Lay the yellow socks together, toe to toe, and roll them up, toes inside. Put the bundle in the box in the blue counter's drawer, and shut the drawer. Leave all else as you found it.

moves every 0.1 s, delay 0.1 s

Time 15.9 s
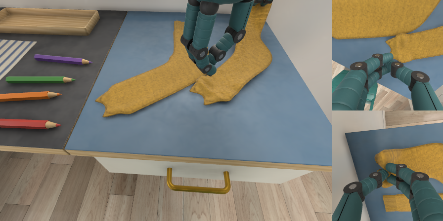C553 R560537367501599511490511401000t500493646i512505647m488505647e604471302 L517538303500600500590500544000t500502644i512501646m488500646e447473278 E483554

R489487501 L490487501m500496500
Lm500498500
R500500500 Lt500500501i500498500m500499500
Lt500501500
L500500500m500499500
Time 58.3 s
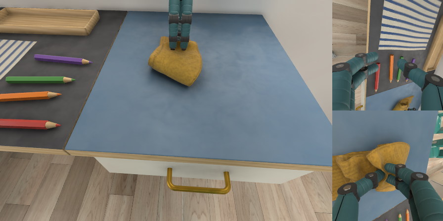C553 R509548332499584445499445416000t500487645i512503646m488503646e561484310 L406530281499588547498453588032t500525645i512476646m488476646e369450195 E483554

hold
hold
R501500501
hold
hold
R500500499t500511495i500493496m500492496
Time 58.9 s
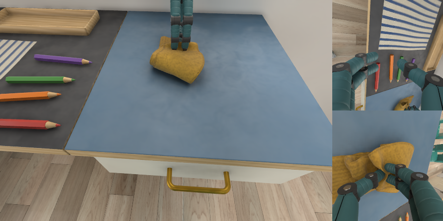C553 R509549334501583444503444417000t500487645i512503646m488503646e554484309 L406530281499588547498453588032t500525645i512476646m488476646e369450195 E483554

R500499498t500501498i500505499m500505499
R500498498t500491500i500517500m500517500
R500498499t500488501i500520500m500520500
R500498501501500500500t500487502i500520501m500519501
R500498503503500500500t500493501i500510500m500510500
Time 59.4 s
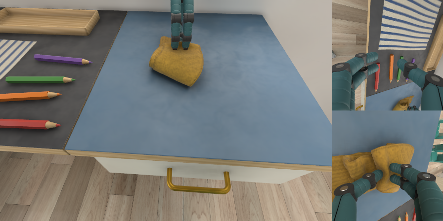C553 R509548333501583444503444417017t500481644i512515646m488515646e555484309 L406530281499588547498453588032t500525645i512476646m488476646e369450195 E483554

R500497507507500500500t500498500i500504500m500504500
R500496510510500500500
R500493511511500501500i500499500
R500491510511500501500
R500488506513500500500
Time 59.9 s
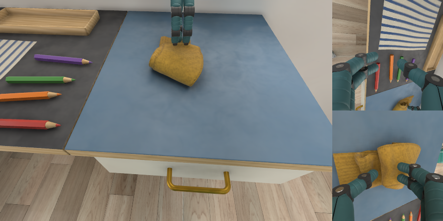C553 R509546337501590456503456410033t500475645i512525646m488524646e560482310 L406530281499588547498453588032t500525645i512476646m488476646e369450195 E483554

R499484500516500500500e529485503
R500483493518500501500e533485501
R501486487518500501500e532488499
R501491484518500501500
R501497481518500501500
